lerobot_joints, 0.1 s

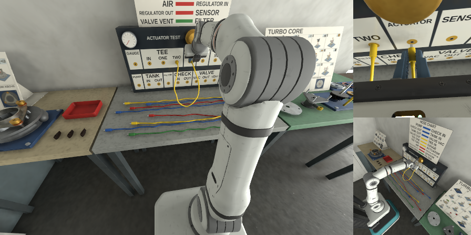R joints 5 10 86 7 36 -9, 703 -46 1051, 75 0 -67, 0 -100 1, 12. Torso joints 243. Base. Camera 5 139 1278, 72 -10 -69, -14 -99 0
{"j1.pos": 5.4, "j2.pos": 10.0, "j3.pos": 85.8, "j4.pos": 6.6, "j5.pos": 36.3, "j6.pos": -9.3, "grip.pos": 11, "t1.pos": 242.5, "forward.pos": 0.0, "left.pos": 0.0, "turn_left.pos": 0.0}

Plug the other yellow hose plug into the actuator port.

{"j1.pos": 5.6, "j2.pos": 10.2, "j3.pos": 86.2, "j4.pos": 6.9, "j5.pos": 35.8, "j6.pos": -9.6, "grip.pos": 0, "t1.pos": 242.5, "forward.pos": 0.0, "left.pos": 0.0, "turn_left.pos": 0.0}
